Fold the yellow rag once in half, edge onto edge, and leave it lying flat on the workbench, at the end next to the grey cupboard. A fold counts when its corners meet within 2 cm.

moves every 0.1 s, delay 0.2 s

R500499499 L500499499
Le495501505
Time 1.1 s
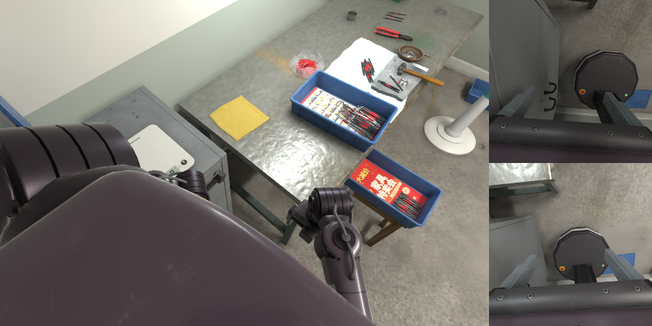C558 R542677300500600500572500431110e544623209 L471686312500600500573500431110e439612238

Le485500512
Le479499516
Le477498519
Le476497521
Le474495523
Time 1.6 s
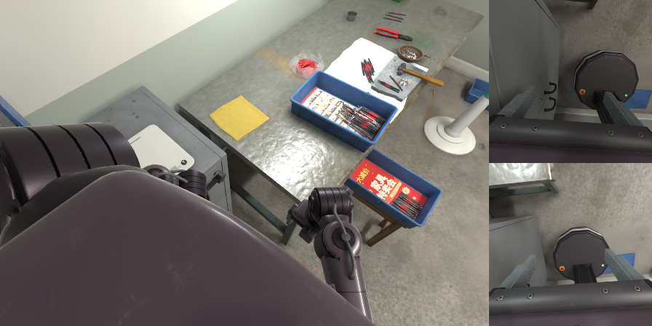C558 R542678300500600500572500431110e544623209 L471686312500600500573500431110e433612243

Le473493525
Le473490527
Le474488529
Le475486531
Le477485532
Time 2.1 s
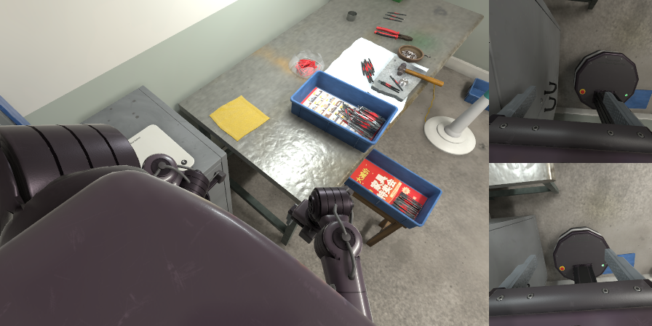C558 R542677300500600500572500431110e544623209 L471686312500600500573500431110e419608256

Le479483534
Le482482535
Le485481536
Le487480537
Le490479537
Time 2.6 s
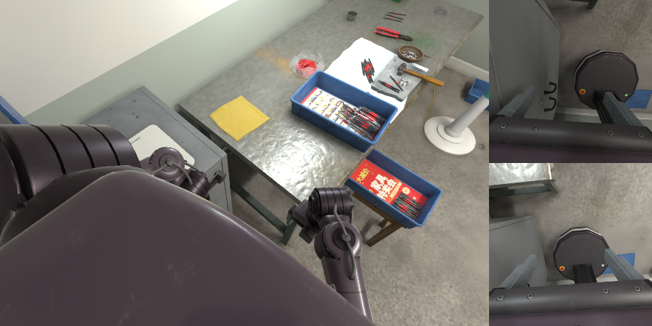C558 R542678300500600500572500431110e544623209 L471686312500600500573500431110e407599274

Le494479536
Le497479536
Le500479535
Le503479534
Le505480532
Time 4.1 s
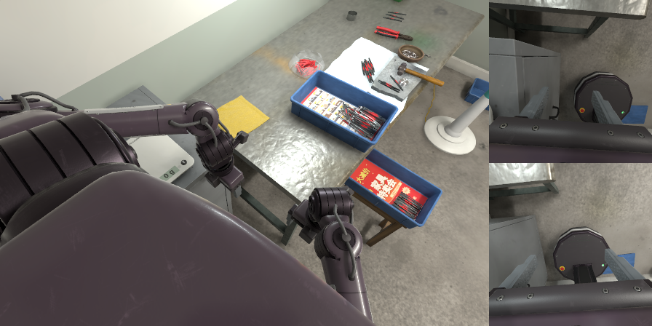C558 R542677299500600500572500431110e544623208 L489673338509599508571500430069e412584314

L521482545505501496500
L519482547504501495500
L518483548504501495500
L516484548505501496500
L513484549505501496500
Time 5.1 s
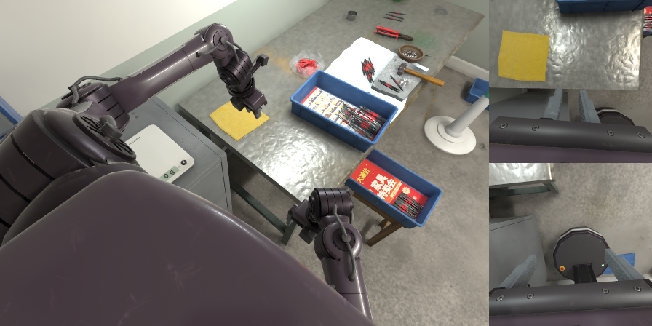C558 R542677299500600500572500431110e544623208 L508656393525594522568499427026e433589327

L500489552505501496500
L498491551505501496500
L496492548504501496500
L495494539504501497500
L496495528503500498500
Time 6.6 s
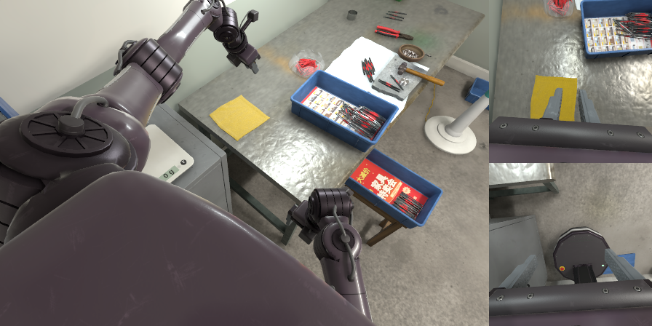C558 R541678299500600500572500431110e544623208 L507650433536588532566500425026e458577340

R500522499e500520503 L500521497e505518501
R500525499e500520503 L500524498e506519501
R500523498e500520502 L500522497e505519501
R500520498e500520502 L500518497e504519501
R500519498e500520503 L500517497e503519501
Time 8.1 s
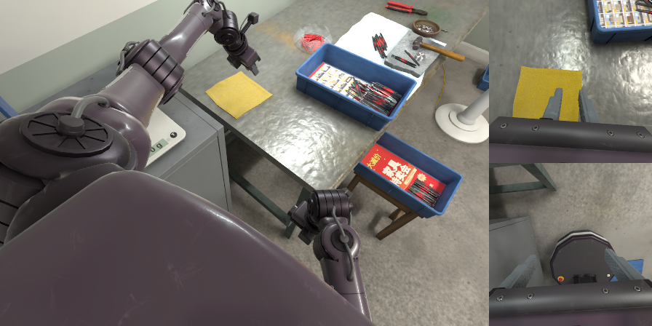C558 R541679299500600500572500431110e544622208 L507651433536588532566500425026e459577340

R500519499e500520502 L500518497e503519501
R500519498e500520502 L500518497e503519501
R500516498e500520502 L499515498e502518501
R500512499e500518502 L500510498e501516501
R500506499e500510503 L500504498e502509501
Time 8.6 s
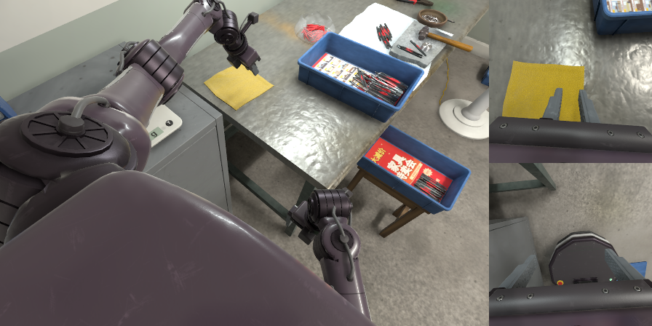C558 R541679299500600500572500431110e544622208 L507651433536588532566500425026e459577340

Le503501500
hold
hold
hold
hold
L500508493499500501500
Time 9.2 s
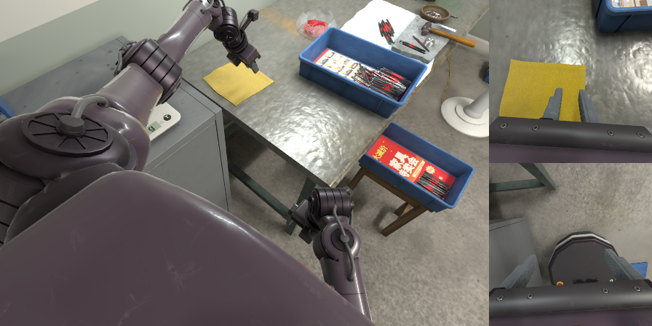C558 R542677299500600500572500431110e544623208 L507649434536588532566500425026e458578340

L500517488498500502500
L500522486498499503500
L500523486498499503500
L500520487498500502500
L500515490498500502500
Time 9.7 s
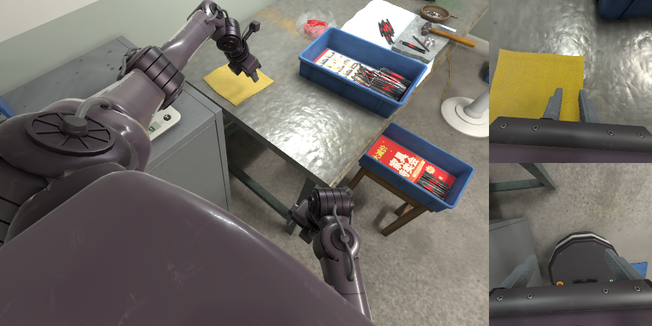C558 R542677299500600500572500431110e544623208 L507658430532590529567500426026e459580339

L499508493
hold
hold
hold
hold
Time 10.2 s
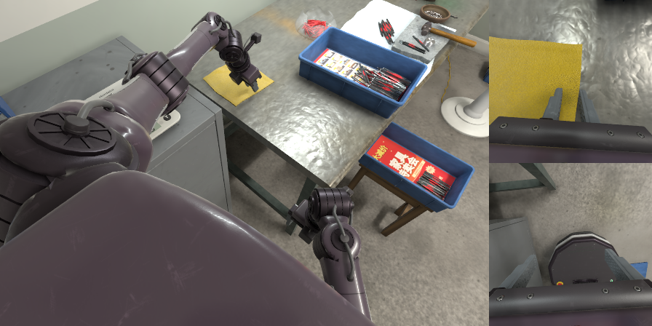C558 R541677299500600500572500431110e544623208 L507663427530591527567500426026e461583338

hold
L500497497
L500497495
L500497495
hold
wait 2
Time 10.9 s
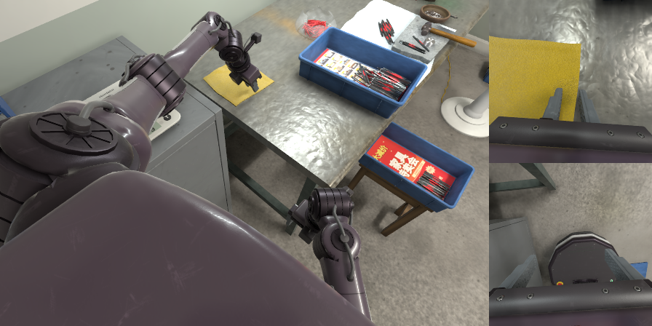C558 R542677299500600500572500431110e544623208 L507663426530591527567500426026e459583338

L500502499
L499507500
L499508500
L499505499
hold
hold
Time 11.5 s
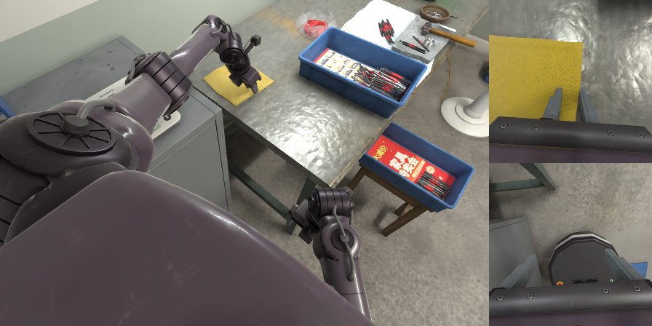C558 R541677299500600500572500431110e544623208 L507666427530591527567500426026e462582339

L500498497
L500500497
L500501497
L500501497
hold
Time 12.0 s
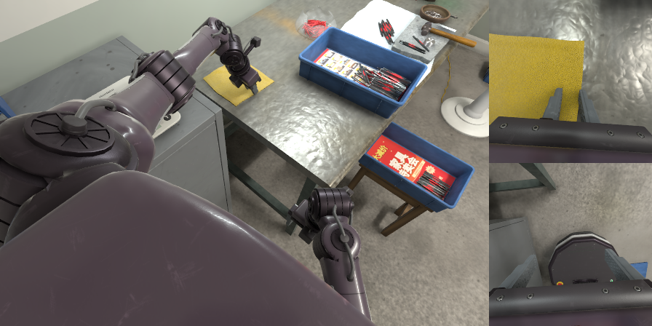C558 R541677299500600500572500431110e544623208 L507667427530591527567500426026e463582339

hold
L499500497
L499501497
L499502497
hold
L499501497
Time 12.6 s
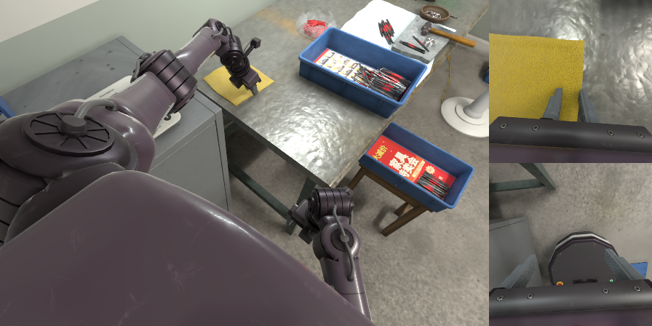C558 R541677299500600500572500431110e544623208 L507668427531591527567500426026e464582339

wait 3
L500501497500500500495
hold
hold
L499501497500500501495
hold
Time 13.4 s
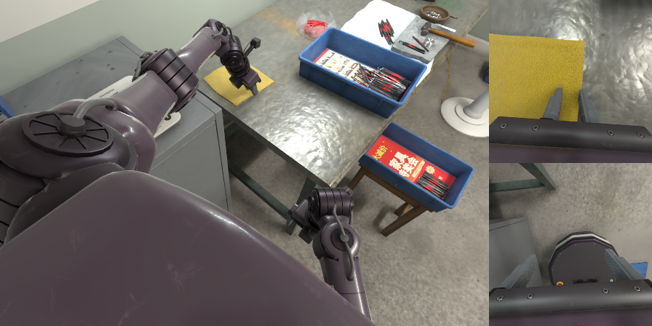C558 R541677299500600500572500431110e544623208 L507668428531591528567500426022e465582339

L500501496500500500495
hold
L499501496499500500496
hold
L500501496500500500497
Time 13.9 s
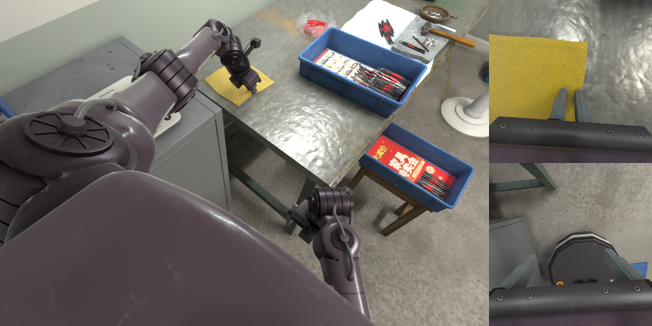C558 R541677299500600500572500431110e544623208 L507668428531591528567500425013e465582339

hold
hold
L502499493
L508496486
L514495479
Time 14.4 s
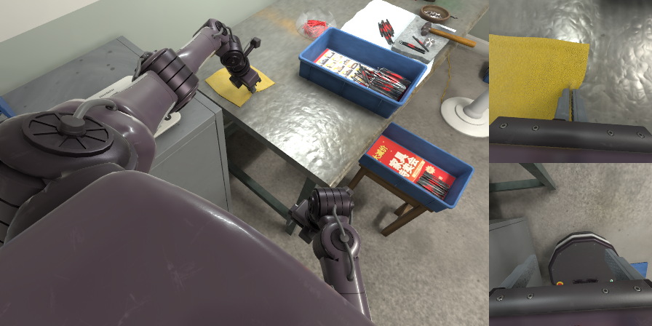C558 R542677299500600500572500431110e544623208 L507668428531591528567500426004e465581339

L520495474
L523496472
L524498471
L521499474
L517500479
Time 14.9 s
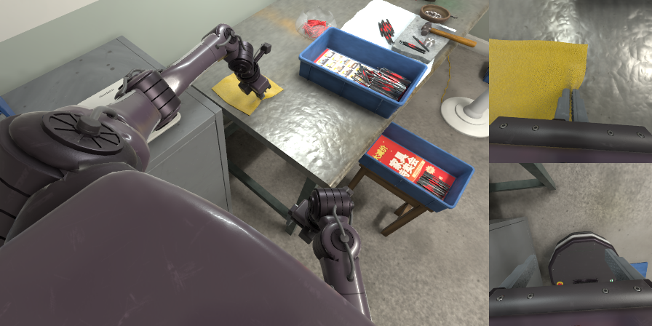C558 R542677299500600500572500431110e544623208 L515666417531591527567500426004e455590334

L512499486
L505499493
hold
hold
hold
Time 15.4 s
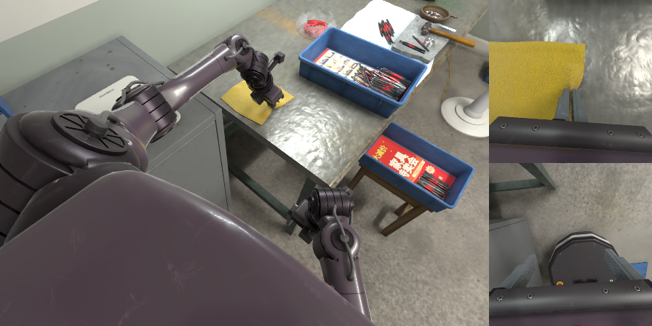C558 R541677299500600500572500431110e544623208 L523666408531591527567500426004e453594331

hold
hold
L500499500
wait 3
L497489500501495500500
L494479503501490500500
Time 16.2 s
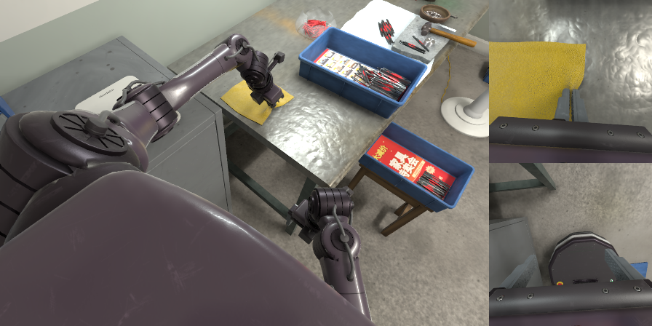C558 R541677299500600500572500431110e544623208 L523667408531591527567500426004e454594331

L490475507501493499500
L487476511502498498500
L483479515503500498500
L480484517503500498500
L478490519502500498500
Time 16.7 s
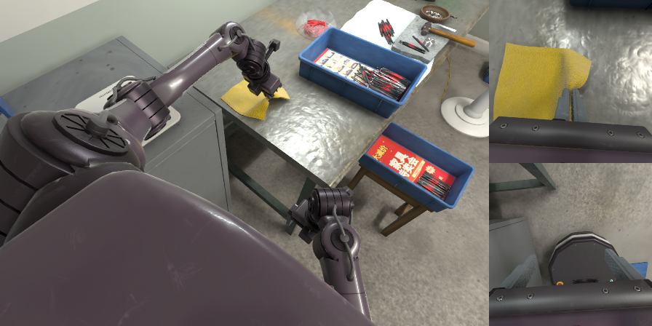C558 R541677299500600500572500431110e544623208 L519657412530590532573500432004e450592332

L477496519502499498500
L478503519503499498500
L479509518503500498500
L482515515
L485519512501500499500
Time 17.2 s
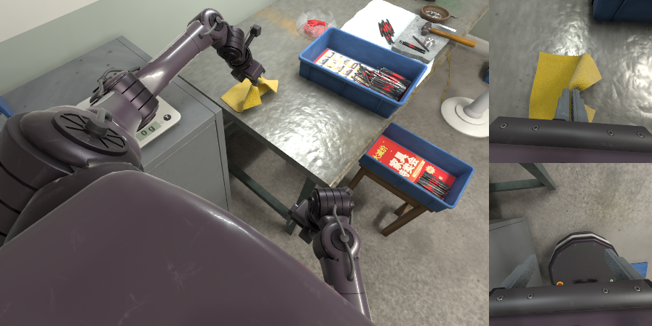C558 R542677299500600500572500431110e544623208 L507654423533587536574500432004e446588333

L490521508
L494518504
L497510500501500500500
hold
hold
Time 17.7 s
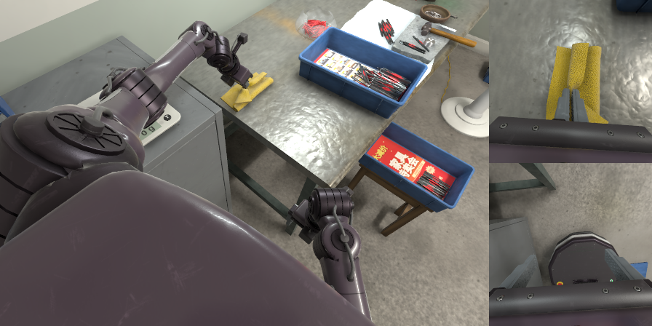C558 R542677299500600500572500431110e544623208 L500664429535586537573500432004e450588334

L500499498
hold
hold
hold
L500498498500500500510
hold
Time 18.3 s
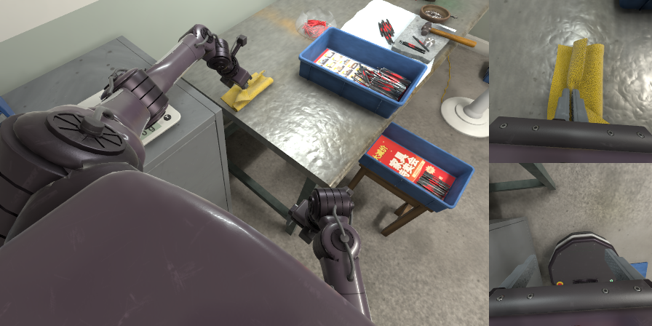C558 R542677299500600500572500431110e544623208 L500665430535586538573500432004e450588334

L500499498
hold
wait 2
L499496499
L496487502
L493476504500499500500
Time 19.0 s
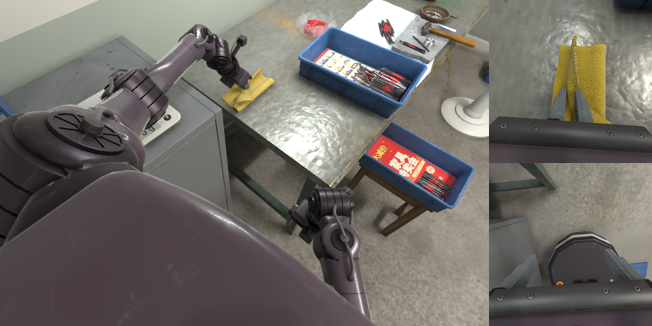C558 R542677299500600500572500431110e544623208 L500665430535586538573500432014e450588334

L494464500499499501500
L497456493498500502500
L501455485497500503500
L505460478495500504500
L507468477495500504500
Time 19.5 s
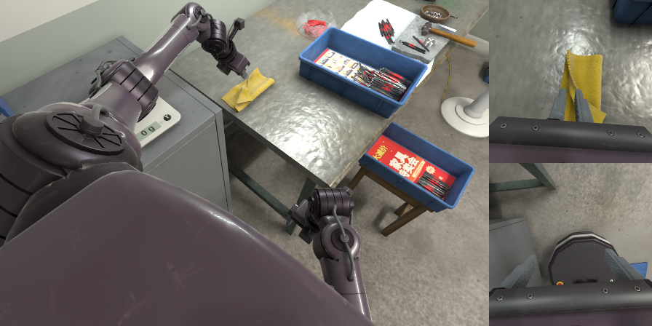C558 R542677299500600500572500431110e544623208 L498651430533587537574500433014e446584335

L507478480496500503500
L504489488497500502500
L501496495
hold
hold
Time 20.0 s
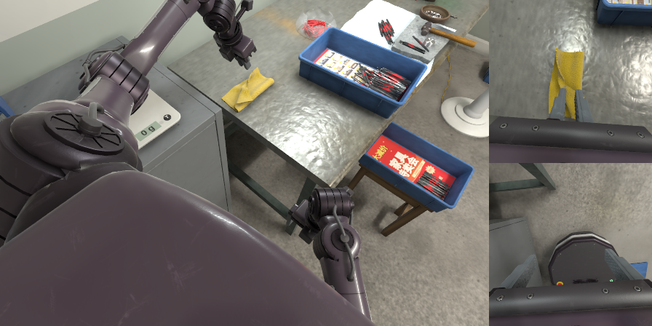C558 R542677299500600500572500431110e544623208 L500636421528591530574500433014e443581337

hold
hold
hold
L500499498
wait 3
L506509493497500504487
L513521487493501507500
L519530482490501509500
